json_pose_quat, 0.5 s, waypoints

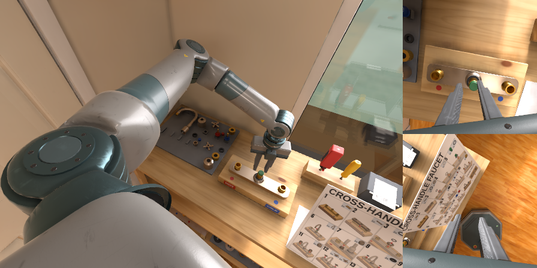R 463 -277 406, 0 0 -100, -82 -58 -1, 40. L 568 194 142, 0 1 -100, 55 -83 -1, 32. Base. Head 47 48. Camera 110 56 815, 45 49 -75, 73 -68 0
{"right": {"position": [0.463, -0.277, 0.406], "rotation": [0.002, -0.888, 0.460, -0.001], "gripper": 0.040}, "left": {"position": [0.568, 0.194, 0.142], "rotation": [0.004, -0.957, -0.289, -0.001], "gripper": 0.032}, "base": [0.000, 0.000, 0.000], "head": [0.825, 0.840]}

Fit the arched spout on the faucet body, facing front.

{"right": {"position": [0.463, -0.276, 0.407], "rotation": [0.002, -0.888, 0.460, -0.002]}, "left": {"position": [0.570, 0.267, 0.140], "rotation": [0.004, -0.876, -0.482, 0.000]}}
